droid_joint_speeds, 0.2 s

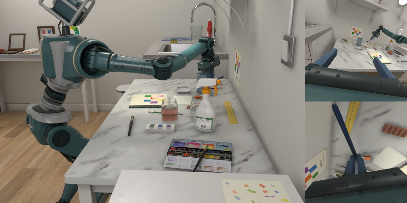R joints 76 50 -55 62 -106 87 105, 615 -423 129, 33 10 -94, -94 15 -31, 9. L joints -1 46 28 108 -60 69 -54, 438 326 205, 55 -83 -7, -84 -55 1, 110. Torso joints 262. Base. Camera -558 -1438 507, 58 75 -31, 79 -62 -3

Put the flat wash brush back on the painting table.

[-0.32, -0.14, 0.26, -0.45, 0.39, -0.30, 0.76, 1.00, 0.00, 0.00, 0.00, 0.00, 0.00, 0.00, 0.00, 0.00, 0.000, 0.000, 0.000, 0.00]
